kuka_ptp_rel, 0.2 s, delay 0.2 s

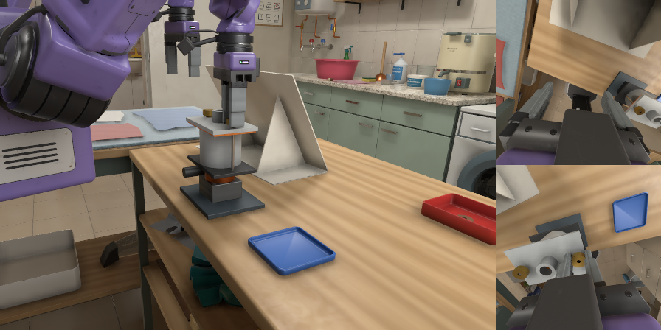R joints 158 40 38 124 -24 -84 96, 393 -176 193, 0 0 -100, -32 -95 0, 26. L joints 155 19 34 95 -4 -89 62, 490 145 259, 0 0 -100, 0 -100 0, 94. Torso joints 672. Base. Camera -65 -711 328, 65 70 -31, 74 -68 2

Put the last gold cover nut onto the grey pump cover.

R: PTP_REL {A1 -1.67, A2 1.74, A3 1.92, A4 0.01, A5 -1.20, A6 -1.77, A7 4.81}
R: GRIP(35.6)
